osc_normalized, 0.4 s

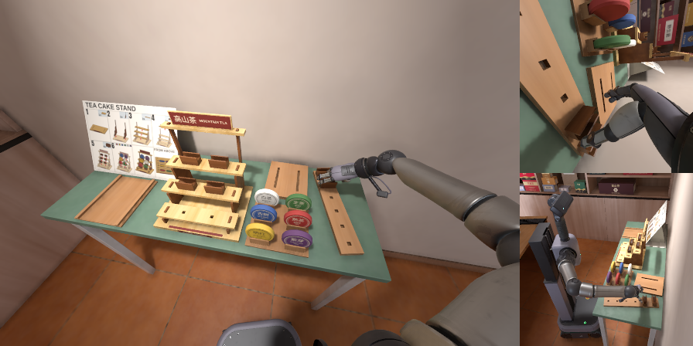R 547 -317 77, 50 -4 -87, 8 100 0, 79, tips 12 -6 104, 20 85 105, 5 85 105, -9 34 55. Base. Head -5 45. Camera 132 -10 559, 70 -6 -71, -9 -100 0

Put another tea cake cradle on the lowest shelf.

[0.000, -0.007, -0.004, 0.000, 0.000, 0.000, -0.95, 0.000, 0.000, 0.000, 0.000, 0.000, 0.000, 0.000, 0.000, 0.000, 0.000, 0.000, 0.000, 0.000, 0.000, 0.000, 0.000, 0.000]
